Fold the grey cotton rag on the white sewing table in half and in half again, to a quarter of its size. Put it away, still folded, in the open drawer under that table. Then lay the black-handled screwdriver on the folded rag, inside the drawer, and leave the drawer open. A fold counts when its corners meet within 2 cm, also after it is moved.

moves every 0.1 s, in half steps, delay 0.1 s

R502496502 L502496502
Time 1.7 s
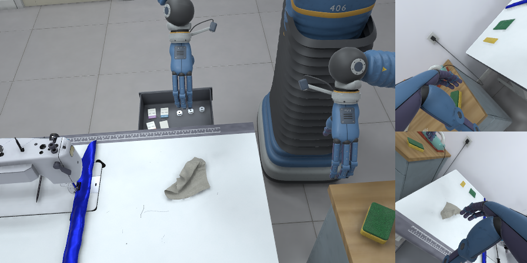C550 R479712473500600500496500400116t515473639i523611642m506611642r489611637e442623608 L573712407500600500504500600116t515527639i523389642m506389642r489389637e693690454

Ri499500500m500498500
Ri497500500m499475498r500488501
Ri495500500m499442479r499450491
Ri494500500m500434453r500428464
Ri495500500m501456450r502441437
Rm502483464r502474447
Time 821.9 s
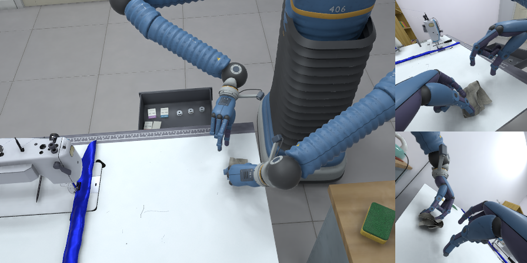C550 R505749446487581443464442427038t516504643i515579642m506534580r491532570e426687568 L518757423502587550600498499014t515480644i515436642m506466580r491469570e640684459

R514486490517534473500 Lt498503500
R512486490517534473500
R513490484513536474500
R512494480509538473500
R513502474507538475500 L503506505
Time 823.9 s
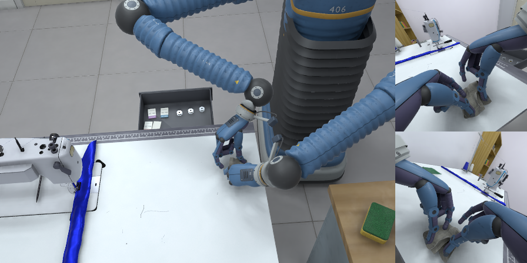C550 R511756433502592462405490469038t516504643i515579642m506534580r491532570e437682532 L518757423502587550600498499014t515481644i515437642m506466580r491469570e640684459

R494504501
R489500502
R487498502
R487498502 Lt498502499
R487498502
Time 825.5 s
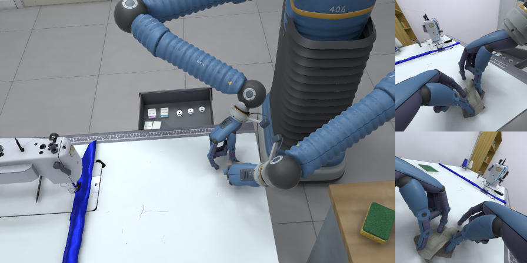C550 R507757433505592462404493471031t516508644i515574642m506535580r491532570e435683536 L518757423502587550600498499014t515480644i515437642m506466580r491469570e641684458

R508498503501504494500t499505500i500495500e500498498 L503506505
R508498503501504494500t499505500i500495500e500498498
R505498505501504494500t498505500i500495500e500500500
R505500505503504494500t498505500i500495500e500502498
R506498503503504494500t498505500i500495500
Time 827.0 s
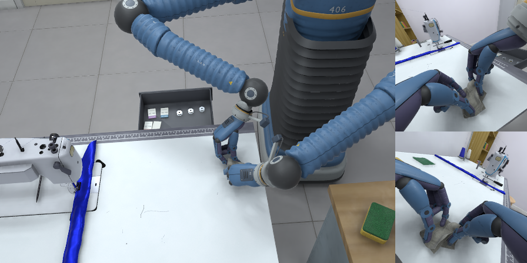C550 R511757435511593464402504479004t516524645i515550643m506536580r491532570e436683535 L518757423502587550600498499014t515480644i515437642m506466580r491469570e641684458

R506496503i501494500 Lt498504500
R506496503i500494499
Rt499504499
Ri500497499
Lt498501499
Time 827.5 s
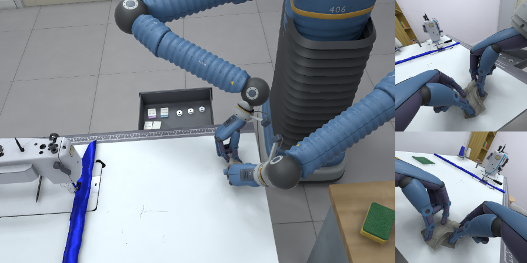C550 R512757435512593464402505479000t516525644i515543643m506536580r491532570e436683534 L518757423502587550600498499015t515482645i515437642m506466580r491469570e641684458

Rt498505499
hold
Rt499502500i501495498
Rt499506500i502490496m500499498r500500498
Rt499511500i502486494m500500496r500500496
Rt499512500i502486494
Rm500500496r500501496 L502494502500500500500
Rm500500496r500501496 L504490501t497502500
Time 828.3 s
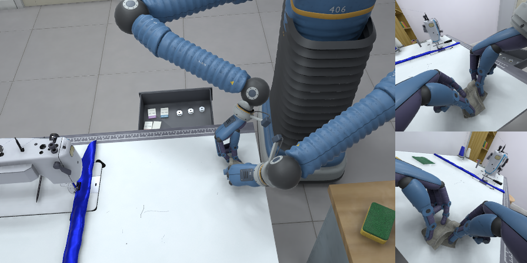C550 R512757435512593464402504479000t516526644i515543643m506536578r491532567e436683534 L518757423502587550600498499014t515480644i515437642m506466580r491469570e641684458

L511484498498496502500t498501500i500499501e513512498
Rm501500496r500501497 L522476490494490511500t499500500e549508488
R504496503r500501497 L538470482490482521500t500499500i501502499e585494481
R504496503500502500500m501500496r500501497 L550470481485476528500
Rr500501497 L553474487480472531500
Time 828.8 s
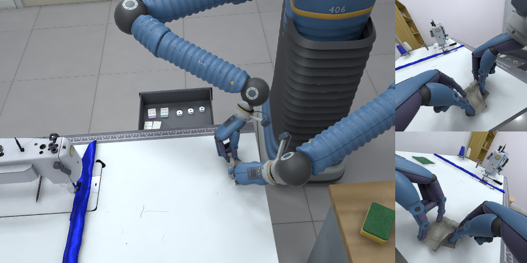C550 R512757435512593464402505479000t516526645i515543643m506536576r491534561e436683534 L521754421492588546600506506014t515480645i515436643m506466580r491469570e653682455

Rr500501498 L551484497475468526500
Rr500502498 L548496505474464522500
L545504508472462521500
L543506510471464523500
L543506512471464523500
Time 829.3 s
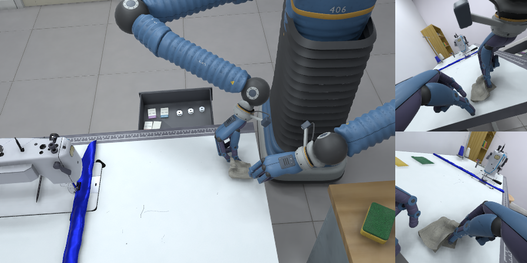C550 R512757436512593464402505480000t516526645i515543643m506536576r491536558e436683535 L532752418461590518589532531013t516479645i515437642m506466580r491469570e683671454

L545508510472464521500t499501499m500500501e516442511
R500496502 L543506510472462521500e521478506
L543512508472462519500e529528497
L537518509470462519500e534574490
R504496501 L529528509471462517500e521600487
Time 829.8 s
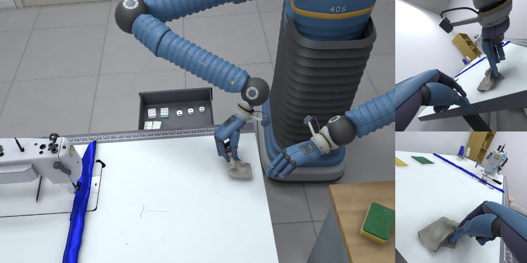C550 R512757436512593464402505480000t516526645i515543643m506536576r491536557e436683534 L543754418444580479567558546012t516478644i515437642m506466581r491469570e692661456

L519542509473464513500e502616488
Rm500500496 L506540511476470510500e493624493
L502540511483476505500e491614496
L501524506489484504500e492576499
Rm500500496 Le490538500
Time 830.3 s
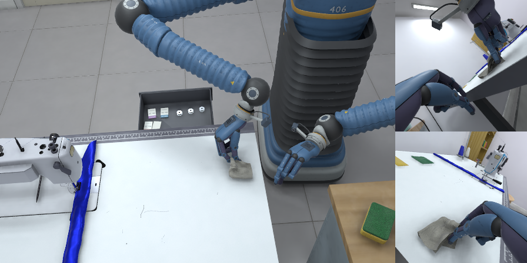C550 R512757435512593464402505480000t516526645i515543643m506536575r491536557e436683534 L548763419448567446546575548012t516478644i515437642m506466581r491469570e695688454

L502500502498498502500
hold
Rm501500496
Lm500500501
Lt500503499
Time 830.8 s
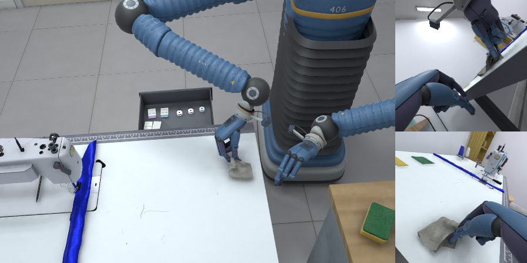C550 R512757435512593464402505480000t516526645i515543643m507537573r491536557e436683534 L548765419449565443544576548012t516478644i515437642m506466581r491469570e695692454

R500496502501500496500m500500496
R500494502502498490500
R498494502503498482500
R496494501505500474500m500500496
R494494501506500469500
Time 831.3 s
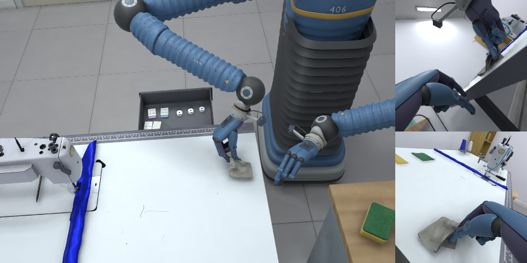C550 R512757436521592466403514480000t516526645i515542643m506537571r491536557e435683538 L547765419449564443544576547012t517478644i515437642m506466581r491469570e695692454

R494492499506500467500
R496492499508500469500m500500496
R498492500507500471500
R498494500504498476500
R498496502501498484500
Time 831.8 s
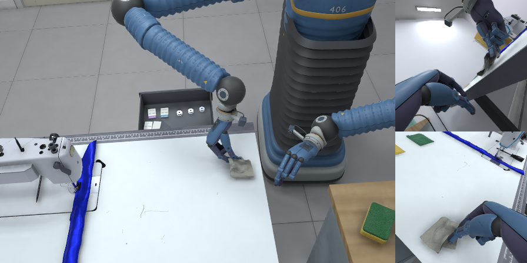C550 R512756435546584471411542482000t516526645i515542643m506537569r491536557e431685547 L548765419449565443544576548012t517478644i515437642m506466581r491469570e695692454

R500496502501500492500
hold
hold
hold
L500482500504506499500t499504499i500499500
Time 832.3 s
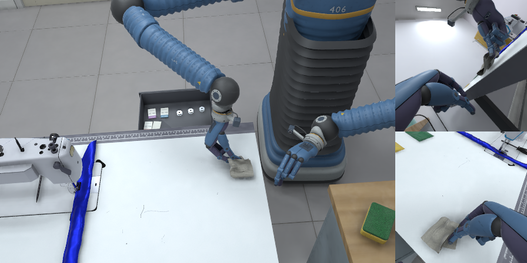C550 R512756435550582472414547482000t516526645i515542643m506538569r491536557e430685550 L548765419449564443544576548012t517478644i515437642m506466581r491469570e695692454

L501466496511514498500e512462500
Re503496496 L499446492517524495500e524438502
L496438491522532492500e521428506
L485444491525536486500e503420505
L477464494526538480500e479424502
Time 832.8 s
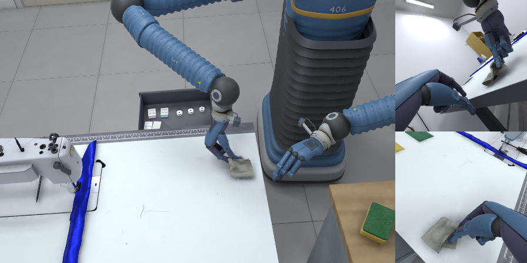C550 R512755435550582472414547482000t516526645i515542643m506538569r491536557e430684550 L546754418443574463557568547013t517479644i515436642m506466581r491469570e700680455

L468482498526538478500e453430502
L464480500525538476500e437432503
L463480502525538474500
L463494503525536474500
L462488499525536476500
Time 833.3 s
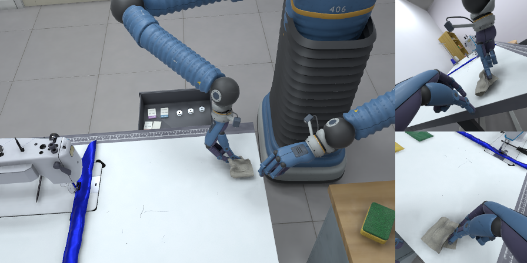C550 R512756435550582472414547482000t516526645i515542643m506538569r491536557e430684550 L537751419455589501583542536013t517479644i515436642m506466581r491469570e688660456

L461488501525538476500
L461490503525538474500
L459490503523538474500e386532504
L457490502523536476500e386562502
L459494503525536476500e385586508
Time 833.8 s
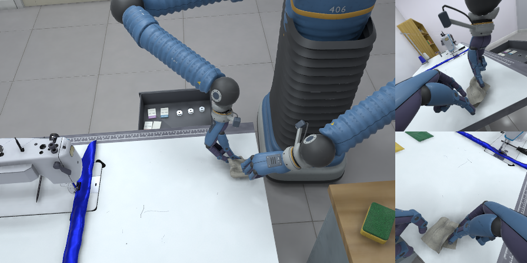C550 R512756435550582472414547482000t516526645i515542643m506538569r491536557e430684550 L527750420482593532598515510013t517479644i515436642m506466581r491469570e663658457

L465494504522534478500e382596513
L471498505518528479500e385596520
L481502505513520486500e407580522
L489508506508512491500e431560520
L495510503e459540515
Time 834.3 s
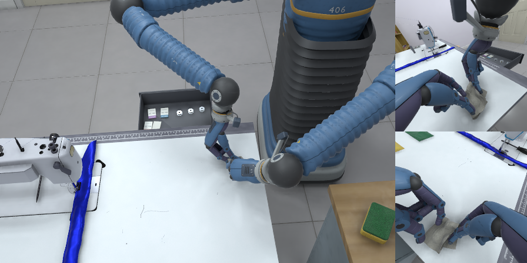C550 R512756435550582472414547482000t516526645i515542643m506538569r491536557e430685550 L520750421508587549599498487013t517479644i515436642m506466581r491469570e638678460

L495516503e470540511
L498518502e476542508
L498518502e476540508
L497518504e478536510
L497516504e476536510
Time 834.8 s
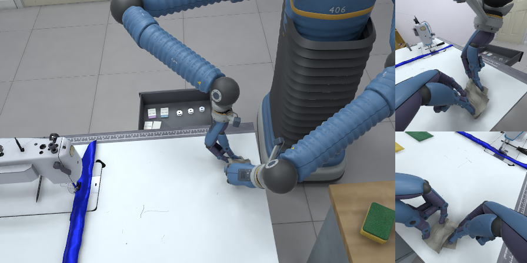C550 R512756435550582472414547482000t516526645i515542643m506538569r491536557e430685550 L518755422510586549599497486013t517479644i515436642m506466581r491469570e634686461

L500508502t498503499m501500500
Lt498503500m501500499
Li499499500
hold
Li499498501
L503500505i499498501
L503502505
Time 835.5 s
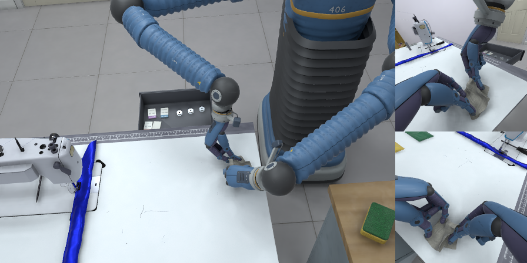C550 R512756435550582472414547482000t516526645i515543643m506538569r491536557e430684550 L518757422509586549599497486014t517480645i515437642m506466581r491469570e633689461

L503502505i499497501
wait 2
L503502505t497502500
Lt497503500i499496501
R506496501498506500500 L503504505
R510498502496510499500 Lt496503499
R514498502494514501500
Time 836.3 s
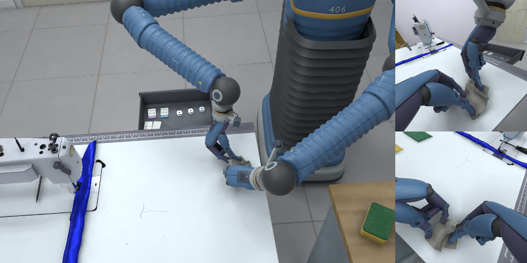C550 R513756435550581470413547484000t516526645i515543643m506538569r491536557e430685549 L518758422509586549599498486014t516481645i515437641m506467581r491469570e633689461

R516498501492516501500
R516498501494516501500 Li500495502
R516498499494516501500 Lt495503499i499495502
R515498497494514501500
R513498496493514503500 Li499494502
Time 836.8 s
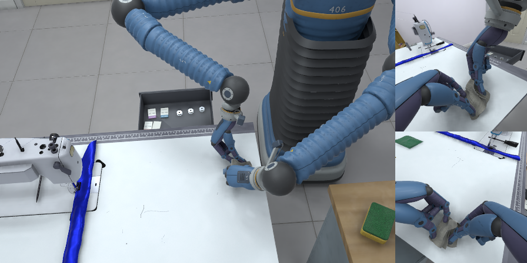C550 R516756434544580459411546494000t516526645i515543643m506538569r491536557e431685546 L518758422509586549599498486014t516481644i515437642m506466581r491469570e633689461

R513498494493514503500
R513498494494514501500
R511498494496512501500 Lt495504499
R511498496496510501500
Li499493502
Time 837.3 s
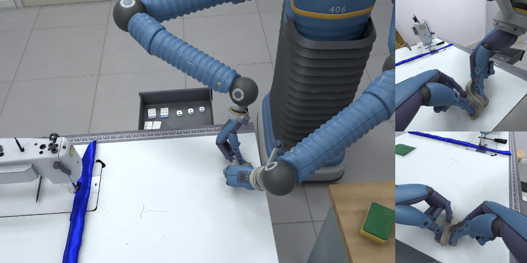C550 R518757432537578450410544502000t516526645i515543643m506538569r491536557e433686541 L518758422509586549599498486014t515481644i515437642m506466581r491469570e633689461

Li498493502
Li498493503
Lt495504499i498492503
Ri502488493
Rt499509500i502494496m501498500r500498503
R504496503t498503500i500506498m500497504r500496508 Lt494504499
R503496505t499498500i500514499m500497510r500498507
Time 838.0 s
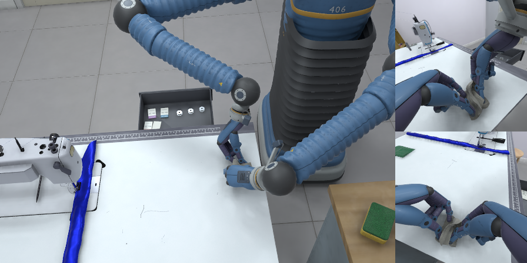C550 R518757432537578449410544503000t516527645i515544643m506537569r491536558e434686540 L518757422509586549599498486015t515481644i515437642m506467581r491469570e633689461

R501494506t498496499i500515499r500497508 Li498491502
R500494512r500499506e502494502 Lt495504499
R501496518t498499500i500503501m500499504
R502496523m500500503 L503504505
R502498525 Lt495505499
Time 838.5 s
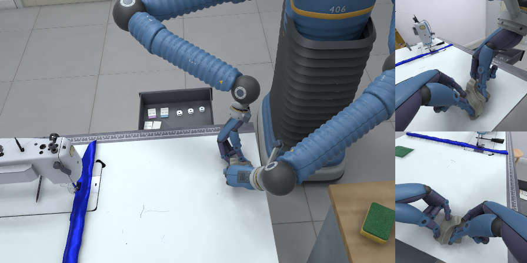C550 R519756434537577448410544503007t516524644i515560642m506534577r491532570e433685542 L518757422509586550599498486016t515481644i515435643m506467581r491469570e633689461

R502496525i499500500m500500503 L501504504
R502496525
R502496523 Li499493501
R502496523
R502494523 Lt495504499
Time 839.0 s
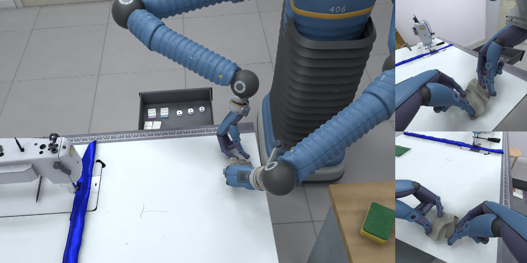C550 R519756440537577448410544503007t516524645i515559642m506534578r491532570e431686546 L518757422509586549599498486016t515482644i515435642m506467581r491469570e633689461

R500492520500500502500
R501492516501494506500
R502492511502488513500 Lt497501500i499497501
R503488509503482519500 Lt499495500i500504499m501499498r500500499
R503484509502478525500 Lt500490501i501509498m501500496r500500496
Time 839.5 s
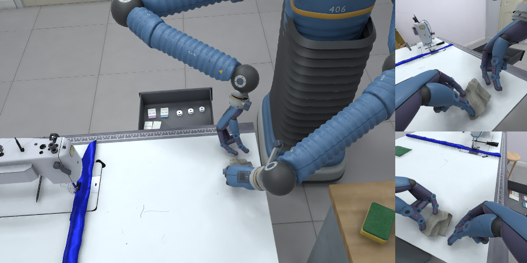C550 R518755445535579450408540499007t516524645i515559642m506534578r491532570e431686549 L518757422509586549599498486017t515482644i515434642m506467581r491469570e633689461

R502482511503476527500t499500499m500501503
R502482511503474527500e504488491 L503502505t499494500m500500496r500500496
R502482511501474527500 Lt498497500i500501501m500500496r500499496
R502484511502478525500 L503502505t498499500i500499501m500500496
R501486508501484518500 Lt498499500m501500496r500498498
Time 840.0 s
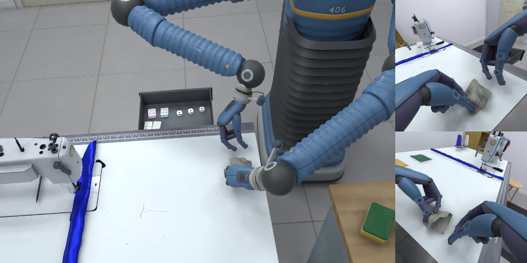C550 R518752447525588459404518479006t516525644i515559642m506534579r491532570e431684547 L518758422510586549599497486006t517475645i516443640m506466578r491468565e633690461

R501490506502488513500t499498499 L503504505i499498501r500499500
Rm500500503 Lt498500500m500499498r500500502
Lm500499499r500501503
Lm500499500r500501503
hold
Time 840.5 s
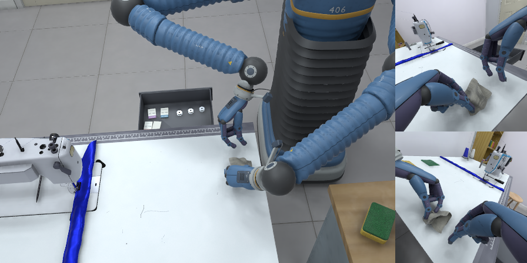C550 R518751449520591463405509470005t517526644i515559642m506534580r491532570e431683546 L518758422509586549599497486006t517475645i516443641m506466576r491468565e633689461

R502496500 Lt497501499i499497501m500500501r500500502
R499496496497502504500t499493499i500503500
R494498491497502506500t499490499i500507500
R492500490499502508500t499487498i500510500 Lt498500500r500500501
R492500490499504508500t499485498i500511500 Lm500500501
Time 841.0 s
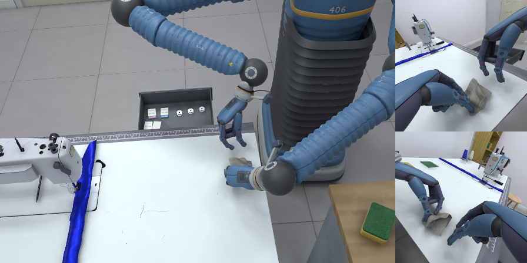C550 R516751447517591461404506471012t517522644i515564642m506534581r491532570e432683545 L518758422509586549599497486007t517475644i515442640m506465578r491468568e633690461

R494498489497504508500t499484498i500510500
R492498488497504508500t498485497i500509500
R492498488499504508500
R492498488499504508500
R492498488497502508500t499494498
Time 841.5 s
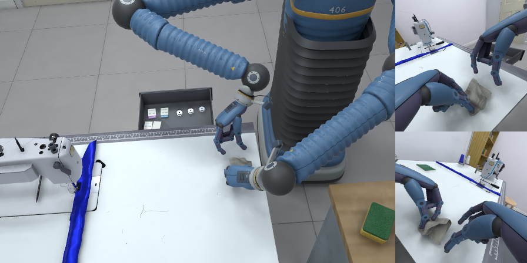C550 R513752444510591459403499474032t517510644i515579643m506534582r491532570e433683542 L518758422509586549599497486007t517476644i515442640m506465579r491468569e633690461

R492500488497502508500
R492500488499504508500m500500499
R492498488499504508500t499495499
R492498490497504508500
R492500490497504508500m501500499
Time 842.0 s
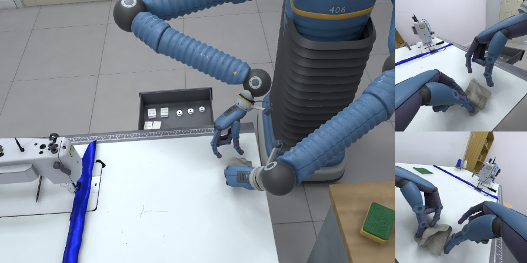C550 R510752440502590457403492477035t516507644i515579642m506534582r491532570e434684538 L518758422509586549599497486007t517476644i515442640m506465579r491468569e633690461

R494502489499504508500t499498500
R496502489499502508500e509496481
R496502489
R496502491
R499508494500502500500
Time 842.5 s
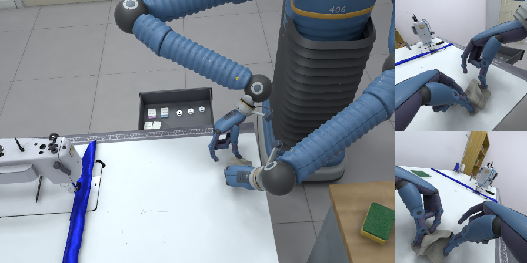C550 R508754437497590456403486479037t516505644i515579642m507534581r491532570e436683535 L518758422509586549599497486007t517475644i515442640m506465579r491468569e633689461

R501508494 L503504505
R501506494
R501504494
R505502495
R511500496
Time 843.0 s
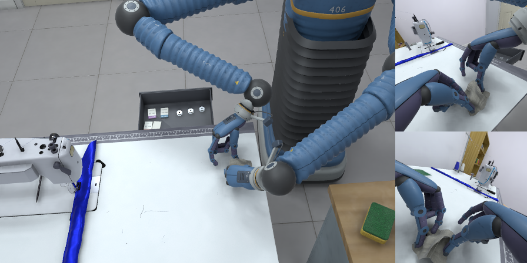C550 R507756435496590456403486480037t516504644i515579642m507534581r491532570e437684533 L518758422509586549599497486007t517476644i515442640m506465579r491468569e633689461

R513500496t498499500
R513500498
R513500498t497498499
R513500498
R513500498
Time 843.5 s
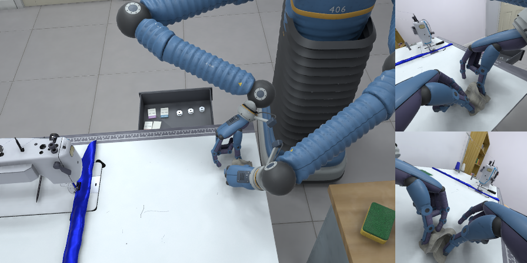C550 R510756434497590456403486480037t516504644i515579642m507534581r491532570e438684530 L518758422509586549599497486007t517476644i515442640m506465579r491468569e633689461

R513500498t497498499
hold
Rt496498499
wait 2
Rt496497499 L502494502t498501500
L502490502t498505500i500494502m500500501r500501501e489516506
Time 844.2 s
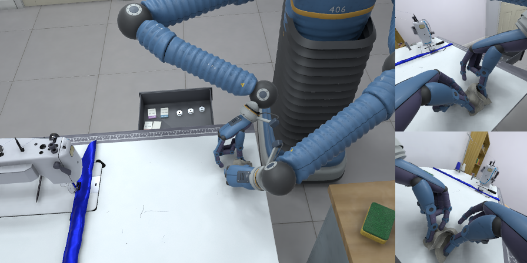C550 R512756433497590456403487480037t515504643i515579642m507534581r491532570e439684529 L518758422509586549599497486007t517476644i515442640m506465579r491468569e633689461

R504500503 L504486503t498509500i500491502m500500502r500501502e491518504
L506484501500500502500t499509500i500492501e495516503
L506482499501498508500i500494500e506518499
L508484499501496514500t499504500e521528494
L511480498502492521500i500499500e539534487
